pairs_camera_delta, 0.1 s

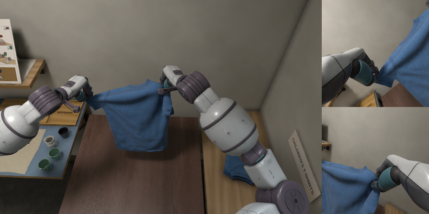R 12 -77 1022, -27 41 87, -10 -91 40, 0, tips 22 48 154, 31 65 156, 5 58 153. L -321 -50 1081, 11 33 94, -23 93 -30, 0, tips 20 -47 154, 31 -63 155, 6 -62 154. Base. Camera 1218, -2 -66 -75

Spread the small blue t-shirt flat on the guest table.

R: position x=+0 y=+0 z=+3 rotation rx=-0.7 ry=+0.1 rz=-0.4 thumb thumb_x=+4 thumb_y=+36 thumb_z=-16 index index_x=-4 index_y=-26 index_z=-12 middle middle_x=+2 middle_y=-8 middle_z=-5 | L: position x=+0 y=+0 z=+4 rotation rx=-0.7 ry=+0.1 rz=-0.1 thumb thumb_x=+5 thumb_y=-35 thumb_z=-15 index index_x=-3 index_y=+23 index_z=-11 middle middle_x=+1 middle_y=+10 middle_z=-5 | base forward=+1 left=+0 turn_left=+0.0
